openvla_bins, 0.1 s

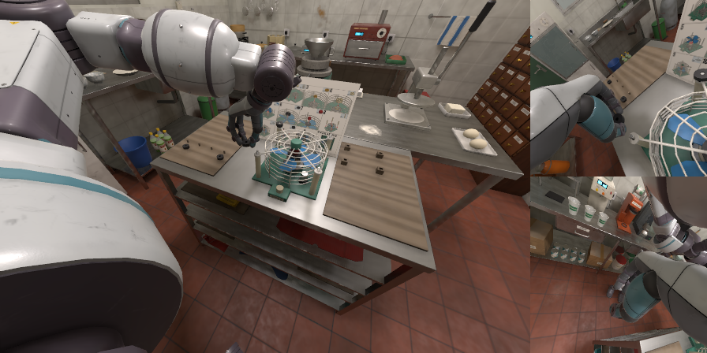R 638 195 103, 0 71 70, -76 45 -46, 36, tips 21 30 153, 30 86 155, 6 86 155. L -59 -121 591, 0 71 71, 80 43 -43, 21, tips 21 -39 153, 29 -80 154, 6 -80 154. Base. Head 45 45. Camera 496, 0 -71 -70

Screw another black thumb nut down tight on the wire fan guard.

128 128 128 128 128 128 76 128 128 128 128 128 128 128 128 128 135 129 125 129 121 121 13 128 128 128 128 128 128 128 128 128 128 128 128 128 128
